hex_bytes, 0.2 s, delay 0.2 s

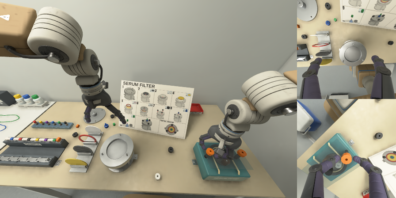R 258 428 184, 0 100 0, -72 0 70, 33, tips 0 -25 146, 0 25 147. L -176 324 261, 0 100 0, 100 0 -4, 126, tips 0 75 146, 0 -74 147. Base. Camera 554, 0 63 78, 100 0 0

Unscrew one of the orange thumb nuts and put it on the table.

80280A8008017FE846EAE800810800800800800800800800800800800000800800800800800800800800800
